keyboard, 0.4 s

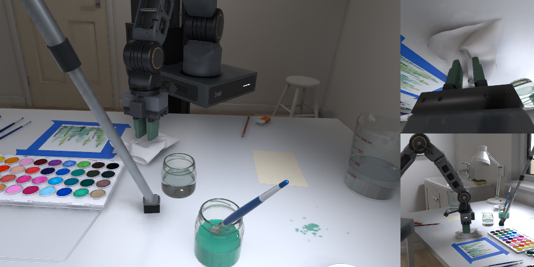R -117 325 665, 2 100 -4, 93 -3 -36, 23. Camera 358, 2 43 90, 100 -5 0

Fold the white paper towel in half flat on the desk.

> f3 k1 l1
